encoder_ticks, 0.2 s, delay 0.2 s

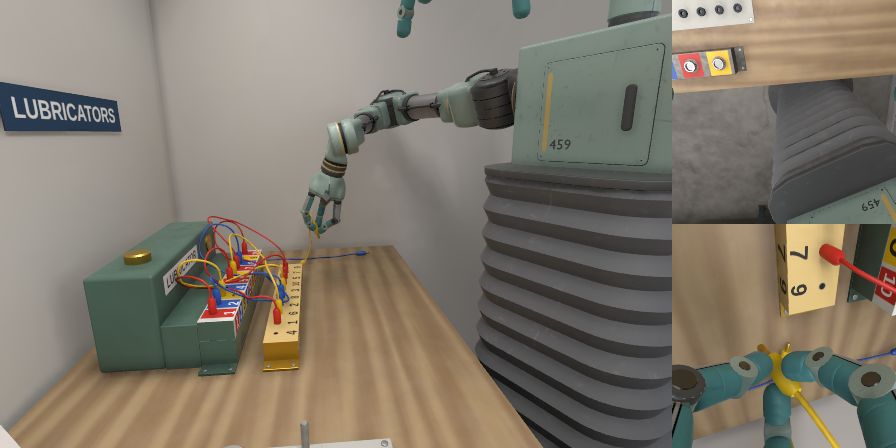R joints 67 94 -83 129 88 -98 130, 323 -535 151, 16 -35 -92, 47 -79 38, 11, tips 0 -17 147, 11 0 144, -12 2 144. L joints 130 9 -85 85 -98 129 -54, 383 -22 518, 0 0 -100, 0 -100 0, 142, tips 0 82 147, 71 -41 147, -71 -41 147. Torso joints 474. Base. Camera 736 344 384, -46 -86 -23, -88 48 -3
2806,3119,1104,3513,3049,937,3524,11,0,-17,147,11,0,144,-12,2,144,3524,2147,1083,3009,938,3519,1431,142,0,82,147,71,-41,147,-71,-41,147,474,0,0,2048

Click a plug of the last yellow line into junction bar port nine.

2733,2967,1056,3435,2814,838,3747,0,0,-15,146,-7,-2,134,6,-2,134,3524,2146,1084,3010,938,3519,1433,142,0,82,147,71,-41,147,-71,-41,147,474,0,0,2048
